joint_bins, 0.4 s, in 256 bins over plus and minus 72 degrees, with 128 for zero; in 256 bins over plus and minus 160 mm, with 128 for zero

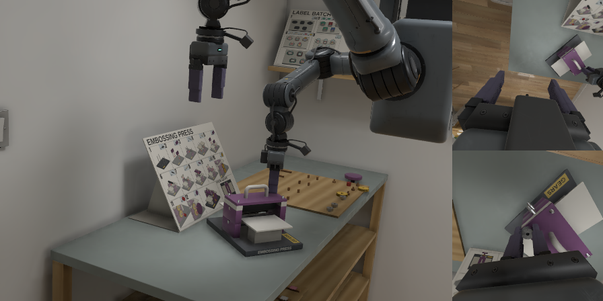R joints 87 19 -109 107 -72 -8 156, 390 -63 989, 0 -1 -100, -37 93 -1, 22. L joints -23 139 33 114 -69 39 146, 432 315 1300, 0 0 -100, 0 -100 0, 94. Torso joints 630. Base. Camera -181 1391 1459, 44 -87 -23, -88 -47 8

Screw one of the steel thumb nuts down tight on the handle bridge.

128 128 128 128 128 128 129 93 128 128 128 128 128 128 128 255 128 128 128 128
